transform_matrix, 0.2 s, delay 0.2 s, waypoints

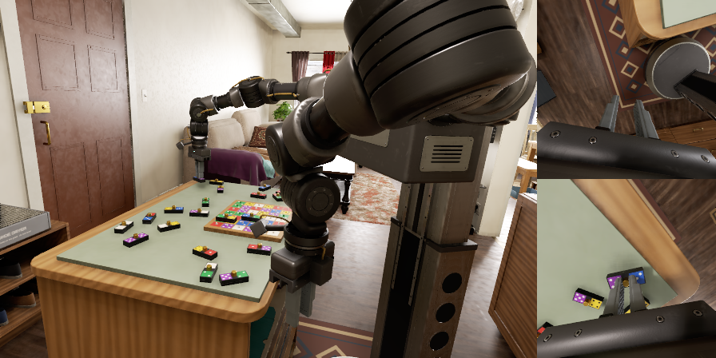R 509 -665 68, 1 0 -100, 51 -86 0, 10. L 372 276 67, 0 0 -100, -83 -55 0, 26. Base. Camera 545 701 413, -24 -94 -25, -97 23 5
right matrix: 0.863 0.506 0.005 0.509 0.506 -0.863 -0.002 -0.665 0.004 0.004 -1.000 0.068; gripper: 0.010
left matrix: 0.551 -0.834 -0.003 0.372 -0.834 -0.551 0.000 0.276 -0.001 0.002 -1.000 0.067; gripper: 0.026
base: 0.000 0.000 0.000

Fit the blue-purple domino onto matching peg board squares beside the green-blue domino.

right matrix: 0.923 0.384 0.002 0.490 0.384 -0.923 -0.001 -0.600 0.002 0.002 -1.000 0.098; gripper: 0.000
left matrix: 0.562 -0.827 0.000 0.372 -0.827 -0.562 -0.006 0.276 0.005 0.003 -1.000 0.068
base: 0.000 0.000 -0.001
